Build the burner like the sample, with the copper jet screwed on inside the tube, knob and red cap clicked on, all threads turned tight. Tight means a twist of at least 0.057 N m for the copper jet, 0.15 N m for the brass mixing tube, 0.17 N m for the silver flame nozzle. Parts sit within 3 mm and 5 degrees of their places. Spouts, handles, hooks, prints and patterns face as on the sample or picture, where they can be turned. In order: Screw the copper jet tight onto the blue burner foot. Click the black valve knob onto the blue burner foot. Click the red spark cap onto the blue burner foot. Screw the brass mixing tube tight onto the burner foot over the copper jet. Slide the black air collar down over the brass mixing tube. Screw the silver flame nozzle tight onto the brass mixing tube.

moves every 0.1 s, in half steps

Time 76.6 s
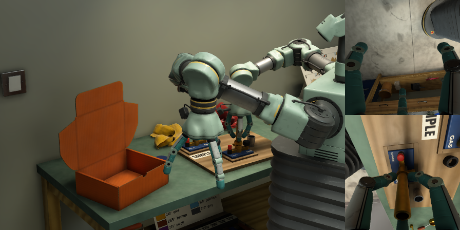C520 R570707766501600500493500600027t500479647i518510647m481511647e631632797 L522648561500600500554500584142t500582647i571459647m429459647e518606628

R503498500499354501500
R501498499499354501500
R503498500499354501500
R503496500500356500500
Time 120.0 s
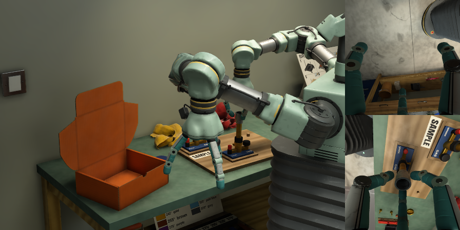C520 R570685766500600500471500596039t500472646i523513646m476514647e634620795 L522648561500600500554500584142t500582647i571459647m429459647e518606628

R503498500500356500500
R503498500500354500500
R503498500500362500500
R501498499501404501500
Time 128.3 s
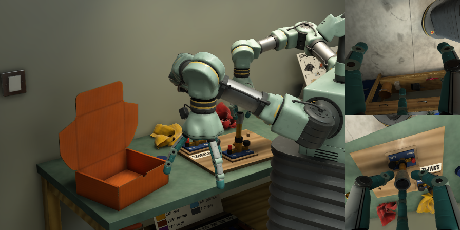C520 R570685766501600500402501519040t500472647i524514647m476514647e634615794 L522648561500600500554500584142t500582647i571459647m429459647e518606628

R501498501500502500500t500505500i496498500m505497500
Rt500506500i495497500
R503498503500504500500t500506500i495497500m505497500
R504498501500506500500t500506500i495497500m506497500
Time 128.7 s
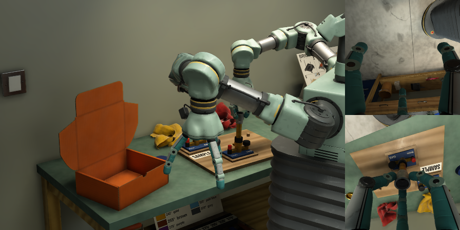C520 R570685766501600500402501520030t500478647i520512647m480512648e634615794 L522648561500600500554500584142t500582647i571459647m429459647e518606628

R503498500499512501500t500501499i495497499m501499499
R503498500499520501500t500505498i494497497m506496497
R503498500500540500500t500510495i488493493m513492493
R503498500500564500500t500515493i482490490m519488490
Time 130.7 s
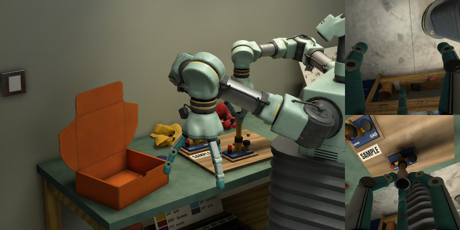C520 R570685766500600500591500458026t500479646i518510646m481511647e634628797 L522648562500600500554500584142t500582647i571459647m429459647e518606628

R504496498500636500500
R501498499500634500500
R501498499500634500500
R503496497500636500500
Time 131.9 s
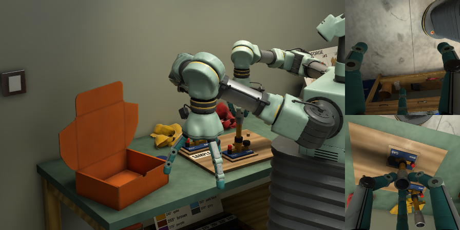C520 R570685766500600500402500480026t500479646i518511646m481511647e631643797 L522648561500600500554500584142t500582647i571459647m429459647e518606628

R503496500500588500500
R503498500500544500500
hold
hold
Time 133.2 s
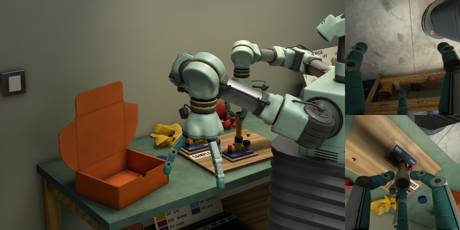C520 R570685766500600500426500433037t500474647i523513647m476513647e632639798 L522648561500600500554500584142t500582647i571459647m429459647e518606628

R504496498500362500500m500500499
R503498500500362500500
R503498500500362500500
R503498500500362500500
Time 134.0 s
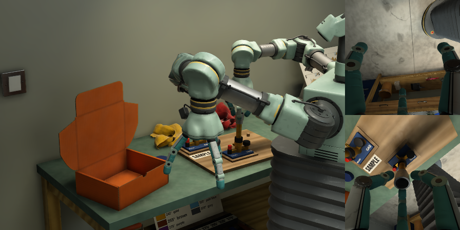C520 R570685766500600499576499435039t500472647i524514647m476513646e634629797 L522648561500600500554500584142t500582647i571459647m429459647e518606628

R501498499501362501500
R501498499500362500500
R503498500500362500500
R503498500500362500500
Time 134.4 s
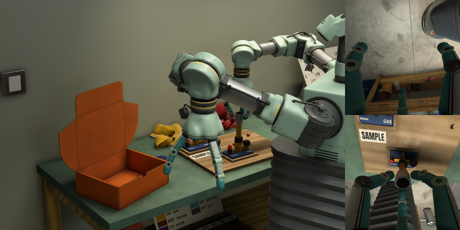C520 R570685766500600500597500525039t500472647i524514647m476513646e634625796 L522648561500600500554500584142t500582647i571459647m429459647e518606628

R503498500500362500500
R503498500499362501500
R503496500499362501500
R503496500499362501500
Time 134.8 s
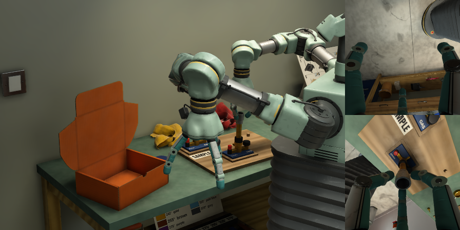C520 R570685766500600500554500584039t500472647i524514647m476513646e634622796 L522648561500600500554500584142t500582647i571459647m429459647e518606628

R504498498500362500500
R503498500500362500500
R503498500500362500500
R503498500500370500500
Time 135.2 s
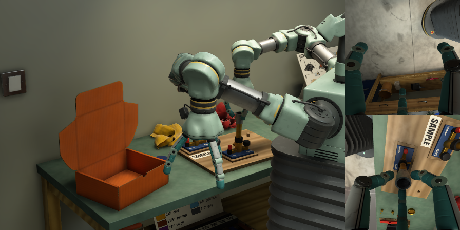C520 R570685766500600500473500596039t500472647i524514647m476513646e634618795 L522648561500600500554500584142t500582647i571459647m429459647e518606628

R503498500500410500500
R503498500500454500500
hold
hold
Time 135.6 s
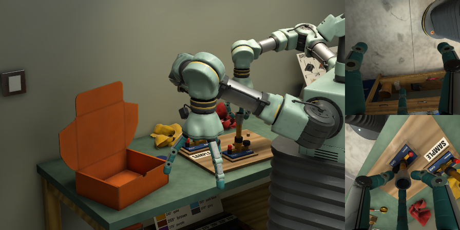C520 R570685766500600500429501571039t500472647i524514647m476513646e634617795 L522648561500600500554500584142t500582647i571459647m429459647e518606628

hold
R501498499501502501500t500506500i495497500m504498500
R501498499501504501500
Rt500506500i495497500m504498500
R501498499499506501500t500506499i495497499m504498500
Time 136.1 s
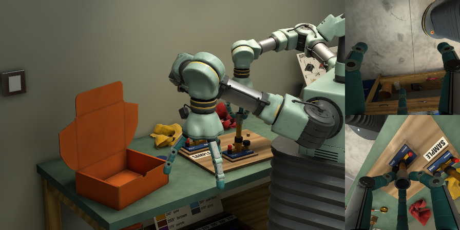C520 R570685766500600500430500572031t500477647i520511647m479512647e634617795 L522648561500600500554500584142t500582647i571459647m429459647e518606628

R503498500499512501500t500503499i496498498m503498499
R503498500500518500500t500508496i489494494m510494495
R503498500500522500500t500513494i483490491m516491491
R501498499500524500500t500514493i482490490m517490491
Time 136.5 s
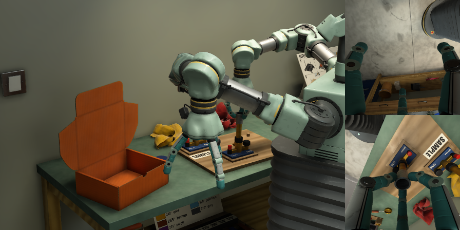C520 R570685766500600500437500578027t500479646i519510646m481511646e634618795 L522648561500600500554500584142t500582647i571459647m429459647e518606628

R503496500500526500500
R503496500500526500500
R503496500500526500500
R503496500500534500500
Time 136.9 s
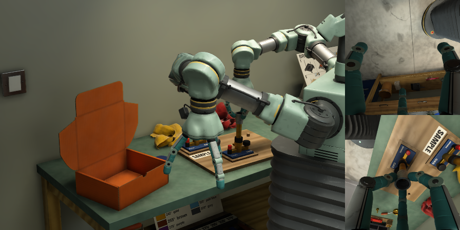C520 R570685766500600500450500587027t500479646i519510646m481511646e634618795 L522648561500600500554500584142t500582647i571459647m429459647e518606628

R503496500500566500500
R503496500500604500500
R503496500500630500500
R503496500500640500500
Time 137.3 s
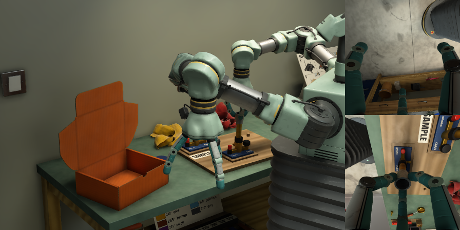C520 R570685766500600500491500600027t500479646i519510646m481511646e634620795 L522648561500600500554500584142t500582647i571459647m429459647e518606628

R503496500500642500500
R504496498500642500500
R504498498500642500500
R504496498500642500500
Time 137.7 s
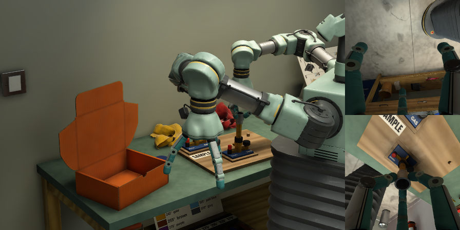C520 R570685766500600500578500563027t500479646i519510646m481511646e634624796 L522648561500600500554500584142t500582647i571459647m429459647e518606628

R503496497500642500500
R503496497500642500500i481492491m515489492
R503498497500640500500
R503496497500640500500
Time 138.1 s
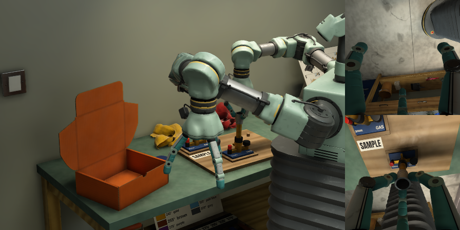C520 R570685766500600500598500481027t500479646i519510646m481511646e634628797 L522648562500600500554500584142t500582647i571459647m429459647e518606628

R503498497500640500500
R503498497500642500500
R503498497500642500500
R503496497500642500500
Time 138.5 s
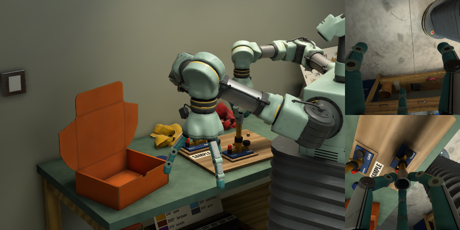C520 R570686766500600500549500413027t500479646i518510646m481511646e633632797 L522648562500600500554500584142t500582647i571459647m429459647e518606628

R503496497500642500500
R500498497500642500500
R500498497500640500500
R501496499500640500500
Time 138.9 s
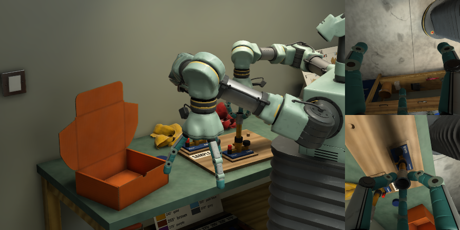C520 R570686766500600500465500406026t500479646i520509646m482512646e632637798 L522648562500600500554500584142t500582647i571459647m429459647e518606628

R503498500500480500500i480494491m513488492
Ri478498491m510485492
Ri476501491m508482493
Ri479496491m512485492
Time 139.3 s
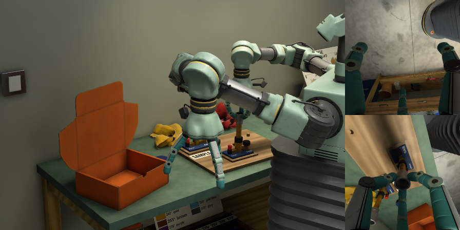C520 R570686766500600500471500404026t500479646i517511646m480510646e632636798 L523648561500600500554500584142t500582647i571459647m429459647e518606628

Ri483493492m516488491
R500498500500504500500t500516493i482491490m520488489
R499498499500522500500t500517492i480490489m522487488
R499498499500544500500t500518492i480490488m522487487
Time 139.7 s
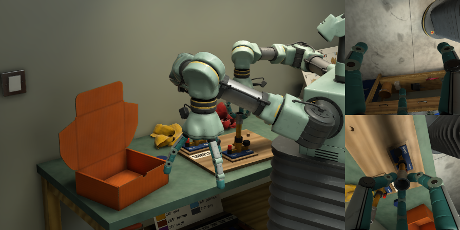C520 R570686766500600500470500405026t500479646i517510646m480510646e632637798 L522648561500600500554500584142t500582647i571459647m429459647e518607628

R500498500500558500500m522486487
R501498499500564500500i478492488m520485487
R501498499501564501500i476494488m518483488
R503498497500562500500i474496487m515481488
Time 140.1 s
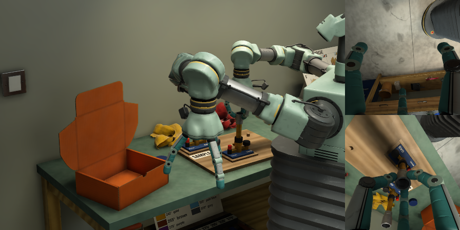C520 R570686766500600500438500422026t500479646i521505646m485514645e632639797 L522648562500600500554500584142t500582647i571459647m429459647e518606628

R504498498500490500500i472498487m512479489
Rt500518491i472501488m512476489
hold
Rm515476487
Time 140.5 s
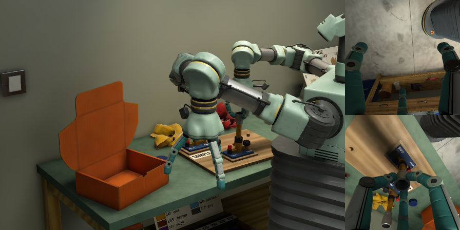C520 R570686766500600500442500419026t500479646i517506645m481513646e632638798 L523648561500600500554500584142t500582647i571459647m429459647e518606628

R499498501i476500489
R499498501500506500500
R499498501500522500500t500519491i475500489m517476486
R499498501500540500500
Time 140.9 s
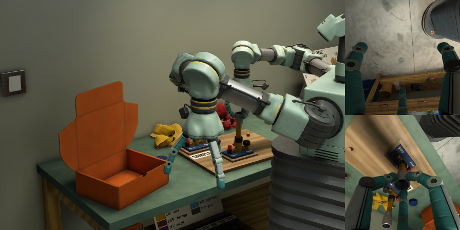C520 R570686766500600500439500420026t500479646i517506645m481513646e632639797 L523648561500600500554500584142t500582647i571459647m429459647e518607628

R500498500499554501500t500519490i475501488m516474485
R503498500500490500500
Ri474505488m514471485
hold
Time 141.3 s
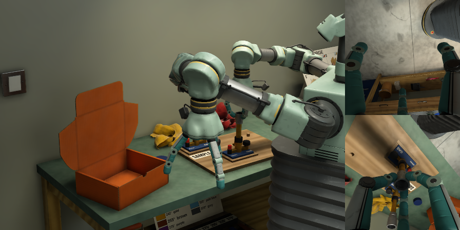C520 R570686766500600500434500425025t500479646i517505645m482514645e632639798 L522648561500600500554500584142t500582647i571459647m429459647e518607628

hold
Ri476504490
R500498500500502500500t500512495i486499494m514485492
Rt500502499i497500499m502497499
R500498500500500500500t500499500i501501500m499500500
Rt500498500i501502500m498500500
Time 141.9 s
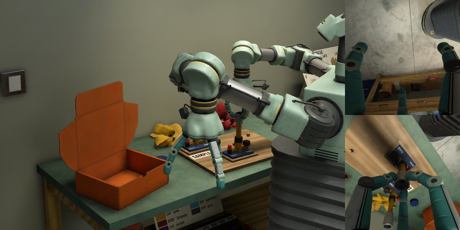C520 R570686766501600500439500421028t500478646i518506645m480515646e632639798 L522648561500600500554500584142t500582647i571459647m429459647e518607628

R501488501500498500500t500497500i502503500m496501500
R503464500t500494500i506506500m494502500
R511436494t500485500i515512500m487506501
R528416482t500483500i518513500m485507500
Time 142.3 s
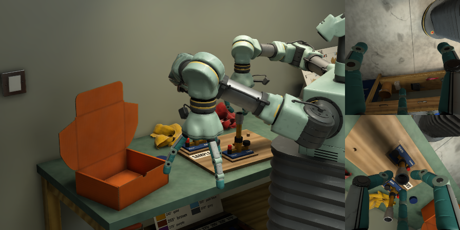C520 R571679766501600500440500420051t500466647i528515646m470518646e632635797 L522648562500600500554500584142t500582647i571459647m429459647e518606628

R549410469t500487500i513509500m490505500
R571416457i506504500
R584428450
R589444447500500500500
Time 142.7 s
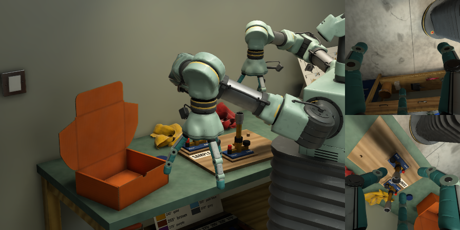C520 R583665758500600500440500420069t500457647i537521646m463522646e636627798 L523648561500600500554500584142t500582647i571459647m429459647e518606628

R581460453
R563474463
R540484475
R521492487
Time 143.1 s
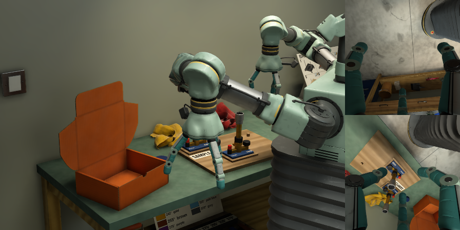C520 R593660752500600500440500420070t500457647i537521646m463522646e640625798 L523648561500600500554500584142t500582647i571459647m429459647e518607628

hold
R504498498
hold
hold
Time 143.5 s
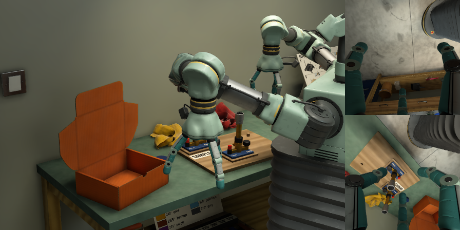C520 R593660751500600500440500420070t500457647i537521646m463522646e640625798 L522648561500600500554500584142t500582647i571459647m429459647e518607628

hold
hold
hold
hold
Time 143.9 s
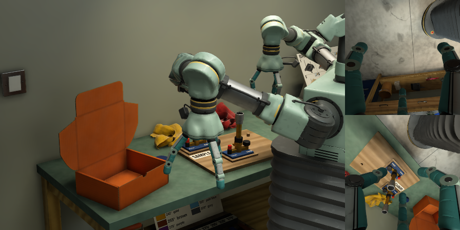C520 R593660751500600500440500420070t500457647i537521646m463522646e640625798 L522648561500600500554500584142t500582647i571459647m429459647e518606628

done
